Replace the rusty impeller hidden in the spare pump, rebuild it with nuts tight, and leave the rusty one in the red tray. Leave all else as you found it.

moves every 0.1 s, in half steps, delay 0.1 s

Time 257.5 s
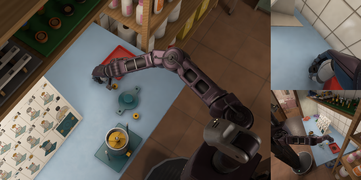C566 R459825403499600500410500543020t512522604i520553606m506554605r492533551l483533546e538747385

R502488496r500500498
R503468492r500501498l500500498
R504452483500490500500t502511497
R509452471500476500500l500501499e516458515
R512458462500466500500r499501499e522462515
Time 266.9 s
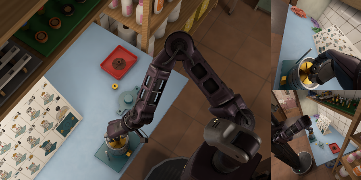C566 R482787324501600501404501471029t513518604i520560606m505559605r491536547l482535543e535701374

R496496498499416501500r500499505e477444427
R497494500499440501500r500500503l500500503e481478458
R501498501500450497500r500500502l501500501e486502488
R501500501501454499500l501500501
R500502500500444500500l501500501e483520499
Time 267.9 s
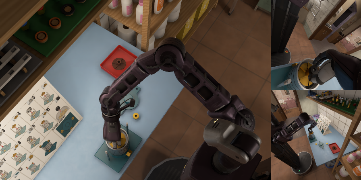C566 R482786323500600499514499401030t513518604i520561605m505560605r492534555l482533550e525704366

R503500497500486500500
hold
hold
R500500497t500504500i500496500m500496500
R502500496t500505500e501504504
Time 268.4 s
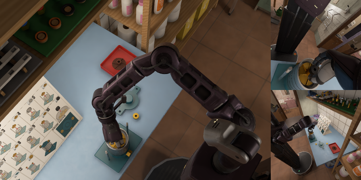C566 R482786324500600500535500406030t513518604i520561605m505560605r492534555l482533550e523709367

Rm500495500e503506506
Rt499499500i500496500m500495500
R502500496500504500500i500496500m500495500
R502500496500512500500t500499500m500501500
R500500497501546501500i500496500
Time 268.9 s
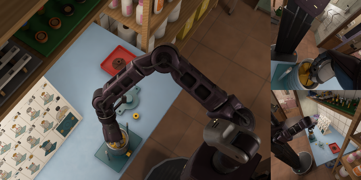C566 R482787323500600500534500406023t512519605i520555605m506554605r492534555l482533550e524710367

R500500500501582501500i500496500m500502500
R501498499500604500500t500504500i500499500m500498500
R501498499500608500500t501509498i499498499m500495499r500500499l500500499
R500498497500608500500t501514497i499496498m499492498r500500497l501500498
R497500497500608500500i499495498m499492497
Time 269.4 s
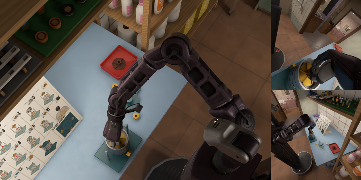C566 R483787323500600500467500405021t512521605i520553605m506555606r492533555l482533550e532700370

R499500499500608500500t501513497i499494498m499490497l501500498
R499498499500608503500r500500498l500500498
R497498500500606503500r500500498e481474449
R499498501501606501500m500490496r500500498l500500498e477504475
R500500500501606499500r500500498e470530497
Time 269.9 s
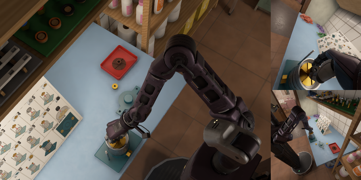C566 R482787323499600499404499473018t512522604i520552605m505555606r492533552l482533547e531688358

R501500501501606499500e463554507
R504500502501608499500r500500498l500501498e455562500
R506500500501602499500e454554482
R506500497501566499500
R506500497500526500500
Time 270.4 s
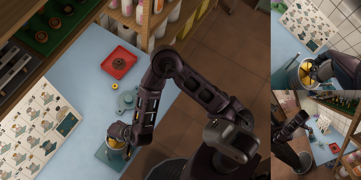C566 R482787323500600500421500562018t514523604i520553605m505555606r492533549l482534544e522699357

Rt498510497i499493498r500501499l500501499
R504500499500500500500
R504500499
R504498499500500500500
Rm500489495r500501499
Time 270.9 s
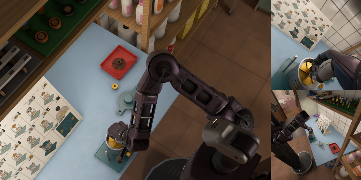C566 R482787323500600500430500571018t514524604i521553605m505555606r492534548l482535543e520701355

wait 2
R504500499500496500500t498506499i499495499m499493498
R504500499500486500500t500501500i500499500m500499500
R503500500500452500500t500498500i500502500m500502500
R504500499499416499500t500496500i500504500m500504500e540518574
R501500499499396499500t499495500i500504500m500504500e556530598
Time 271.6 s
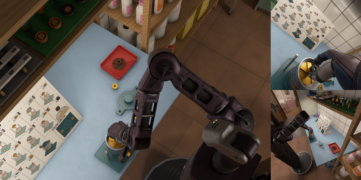C566 R482787323500600500421500561021t515523605i521555606m506557606r492535547l482535543e522700358

R500500500499390501500t499497500
R499500499500390503500t500499500e557496557
R499498496499390501500i499502500m500501500r500499502l500499502
R499498496500388500500t499500500m500500499r500499505l500499503
R496498498499394501500r500499504l501498503
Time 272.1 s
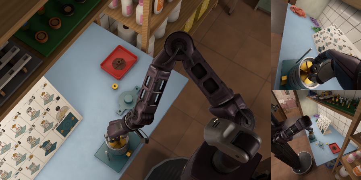C566 R483787324501600501404501473029t514519604i521559606m506561606r492535547l482535543e535702374

R494494500497416503500l501499504e477442424
R496494498499438501500r500500502l500500503e482476457
R503500500500448500500
R501500501500452500500r500500502l500500501e488510495
R500500500500442500500l500500501e484520501
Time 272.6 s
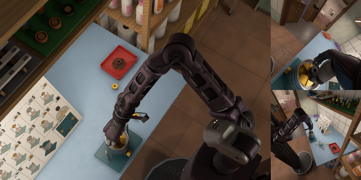C566 R482787323500600500445500417030t513518605i520560606m506561606r492534552l482533548e531692362

R500500494500420500500r500500502e478540512
R500500497501400499500l500500501e472562523
R500500500501394499500e468580524
R499502501501414499500e471574515
R500500500500452500500r500500501
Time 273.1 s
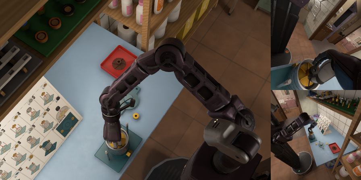C566 R482786323500600500515500401030t513518605i520560606m506561606r492534555l482533549e525704366

R500498497
hold
R502500496
hold
hold
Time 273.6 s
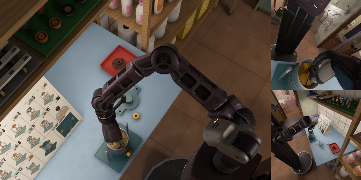C566 R482787324500600500535500406030t513518605i520560606m506561606r492534556l482533550e523709366

Rt500505500i500494500m500494500
Re503506506
Rt500505500i500494500m500494500
R500500497501502501500t500499500i500493500m500494500
Ri500495500m500496500
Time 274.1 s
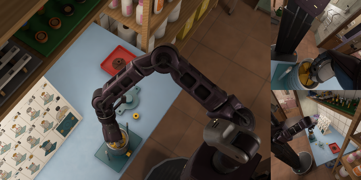C566 R482787324500600499535499406022t513521605i520555606m506555606r492534556l482533550e523710367

R500500497500512500500t500507499i499497499m500497499
R500500500500546500500t501514497i499496498m499497498r500500498l501500498
R500500500500582500500i499497498
R501500499500602500500t501511497i499495498r500500497
R502498496500608500500t502511497i499494498m500495498l500500498
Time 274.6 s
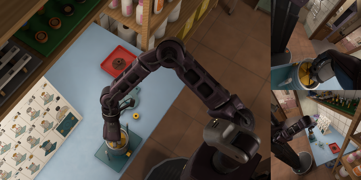C566 R482787324500600500495500400020t512522605i520554606m505554606r492534554l483533548e528706370

R502498496500608500500t502512497i499493498m500494497r500500498
R500498497500608500500t503514496m500493497r500500498l500500498
R502498496500606500500r499500498l500500498
R502498496501608501500i498493498r499500498
R499498496501608501500r500500498l500501498e480474445
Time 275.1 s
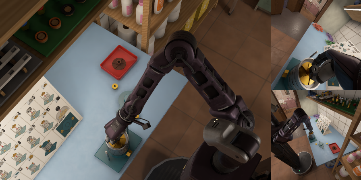C566 R482787324500600499415500447019t512522604i521553605m505554605r492534551l482533545e533692364

R499498496501608501500e477502472
R500500497500608500500e469530496
R500500497501606499500r500501499l500501499e461554508
R502500496501606499500e455562500
R503500497501600499500e454554482
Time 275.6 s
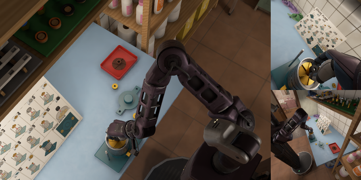C566 R482787324499600500408499539019t513522604i520554605m505554605r492534549l482535543e526694358

R503498495501564499500
R503498495500526500500r500501499
hold
hold
hold
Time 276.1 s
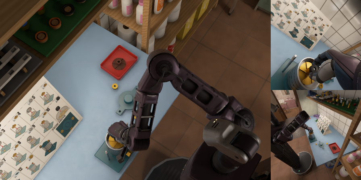C566 R482787324499600500430500571019t513523604i520554606m505554605r492535548l482535543e520701356

R502498496500496500500t500506499i499496499m500497499
R500498497500488500500t499500500i500499500m500499500
R500498497500452500500t500498500i500502500m500502500
R502500496499416499500t500496500i500504500m500504500e540522577
R502500496499396499500t500496500i500505500m500504500e556532598
R500500500500390500500t500498500i500503500
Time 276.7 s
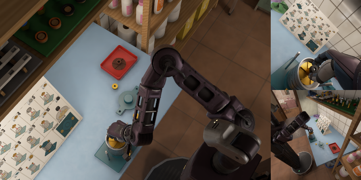C566 R482787323500600500411500546024t513520604i520557606m505557606r492535547l482535543e524702363

R500498500501390501500i500503500m500502500r500499501l500499501
R500498497500392500500r500498503l500500502e541470522
R500500494499390499500i500501500r500499505l500499503
R496498496499394501500
R495494497497416503500r500500502l501498504e476442422
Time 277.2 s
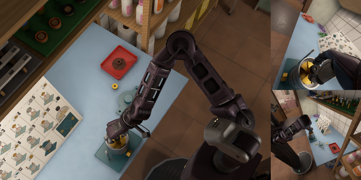C566 R483787324501600501412501453030t513518604i520561606m505560606r492534550l482535545e535699372

R497494500499436501500r500500502e481478455
R504500502500446497500l500499503e485504486
R503502503501448499500r500500502e485514498
R500500497500430500500l500500501e481530506
R499500496500410500500r500500502e476552519
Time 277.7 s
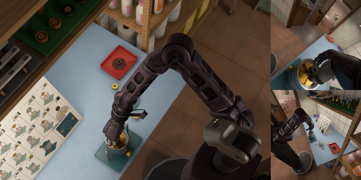C566 R482787324500600500455500411030t513518604i520561606m505560606r492534554l482532549e530693362

R500500497501398499500e470572524
R500502500501394499500e466584519
R499502501500428500500e475562509
R500500500500468500500
hold
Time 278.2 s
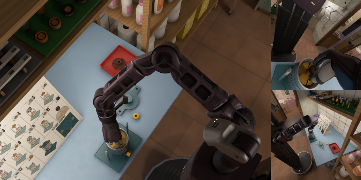C566 R482787324500600500532500405030t513518604i520561606m505560606r492534556l482533550e523709367

hold
hold
Rt499505500i500493500m500494500e501504504
Re502510509
R500500497i500493499m500494499
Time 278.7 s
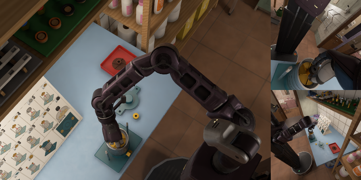C566 R482787324500600500535500406028t513519604i520560606m505559606r492534556l482533550e523710367

R500500497500502500500t500499500i500493499m500494499e502510509
R500500497501504501500t500502499i500497499m500498499e505510512
R500500497501512501500t501508498i499496499m500497499r500500499l500500499e509504513
R500500497500546500500t501514497i498494498m500496498r500500497l500500498
R499500499500582500500t502515496i498493498m500495498l501500498
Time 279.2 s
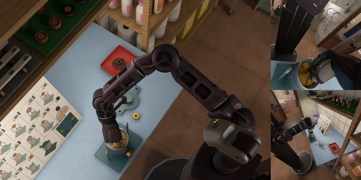C566 R482787324500600500532500405020t512521604i521554605m505554605r492534556l482533550e524712369

R501498499500604500500m500494498l501501498
R500498497500608500500i499492498r500500498l501501498
R502498496500606500500r500500498l500500498
R500498494500608500500t502513497r499500498l500500498
R500498494500608500500r499500498l500500498
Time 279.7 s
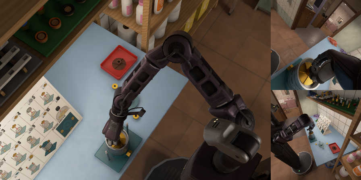C566 R482787324500600500450500413019t512522604i520553606m505554605r492534552l483533546e533699370

R502498496501608501500
R500500497501608501500t504515496i499494498r500501498l500501498e478462425
R500500497501608501500e477490451
R500500497501606499500e473514476
R500500497501606499500r500501498l500501499e465536494
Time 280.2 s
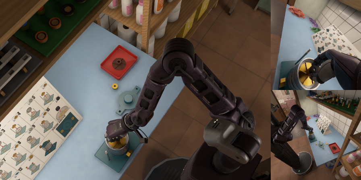C566 R482787324499600499400499492019t511522604i520553605m505553605r492534549l482534544e529687354

R502500496501606499500e458560511
R502500496501600499500e455576516
R502500496501564499500e470556511
hold
R500500494500504500500
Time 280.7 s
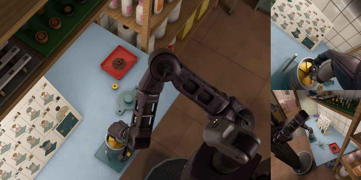C566 R482787324500600500428500569019t512522604i521554606m505554605r492535547l482535543e520700355

hold
hold
R500498494500498500500t502507499i499496499m500497499
R500498497500488500500t501500500i500499500m500499500
R500498497500454500500t500498500i500502500m500502500
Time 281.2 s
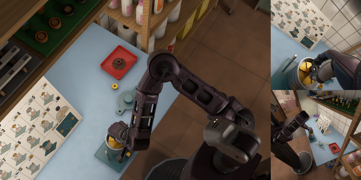C566 R482787324500600500428500570019t512522604i521554606m505555606r492535547l482535543e520701355

R500500494499416499500t500496500i500504500m500504500e540518577
R500500497499396499500t500496500i500505500m500505500e554530596
R501500501500392500500t500498500
R503500500500392500500i500503500m500502500r500500501l500500501e555496555
R500500497500392500500l501498502
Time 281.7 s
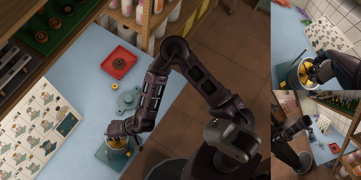C566 R482787324501600500400501500029t512518604i521559606m505560606r492535547l482535543e530704371

R499500496499390501500r500499505l500498504e515444475
R497498497499396501500i499500499r500499504l500499503
R499496499499418501500l500500502
R499496499500438500500i499500500r500500502l500500503e482478457
R500498500499452499500l500500502
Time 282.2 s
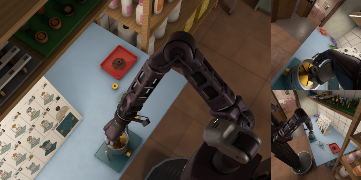C566 R482787323499600500434499425030t513518604i520560605m505560606r492534552l482533547e532692364

R503500503500456497500r500500502e488510495
R501500499500446500500r500500502l500500501e486520502
R499500496500422500500e479540513
R499500496500402500500r500500502e472562520
R500500500501392499500r500500501l501500501e466580522
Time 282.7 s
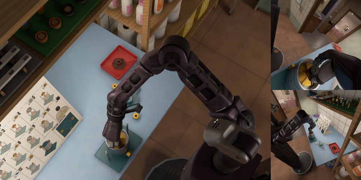C566 R482787323500600499484499401030t513518604i520560606m505560606r492534555l482533549e528696363

R501502501501408499500e470574514
R500502500503450500500
hold
R502498496500498500500
hold
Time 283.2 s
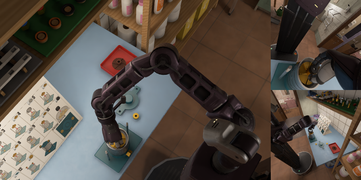C566 R482787324500600501535501406030t513518604i520560606m505560606r492534555l482533550e523709366

hold
Rt500503500i500496500m500495500e500508506
Rt500505500i500494500m500494500
Ri500494500m500494499
Rt500504500i500494500m500494499
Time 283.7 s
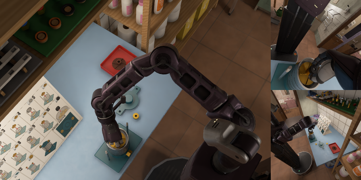C566 R482787324500600500535500406023t513521604i520556606m505556606r492534555l482533550e523710367

R500500497500504500500t500501499i500498499m500498499
R500500497500512500500t500506499i500497499m500497499r500500499
R501500499501546501500t501512497i499495498m500495498r500500497l500500498
R501500499501582501500t501515496i499493498m500494497
R501498499500602500500t502513496
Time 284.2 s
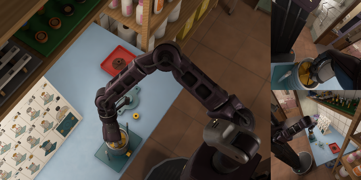C566 R482787324500600501514501401020t512522604i520555605m505554605r492534554l482533549e525708368

R500498497499608501500t503514497i499493498m500493498r500500498l501500498
R500498497499610501500t503513497r500500498
R502498496500610500500r500500498l500500498
R502500496500608500500
R500498494500608500500t503514496m499493497r500500498l500500498
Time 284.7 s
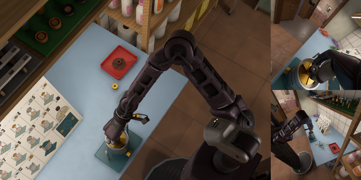C566 R482787324500600500427500432019t512522604i520554605m506554606r492534551l482533546e533695367

R499498496500606500500e482474447
R499500496501608501500e478500469
R499500496503608500500t504514496r500501498l500501499e469530493
R500500497501608499500e461556508
R502500496500606497500e455562500
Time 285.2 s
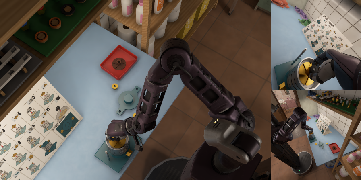C566 R482787324499600500402499520019t512522604i520554605m505553605r492534548l482534544e528691358

R500500494500600500500e454552482
R500500494500566500500t502515496m500495498r499501499l500501499
hold
hold
R500498494500500500500
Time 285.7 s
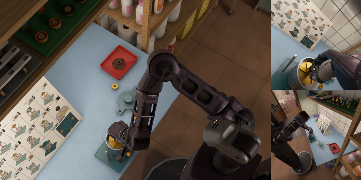C566 R482787324500600500429500570019t513522604i520554605m505553605r491535547l482535543e520701356

hold
hold
R499498496500498500500t501507499i499496499m500497499
R499498496500490500500t501500500i500499500m500499500
R499498496500454500500t500498500i500502500m500502500
R500500494500416500500t500496500i500504500m500504500e540522577
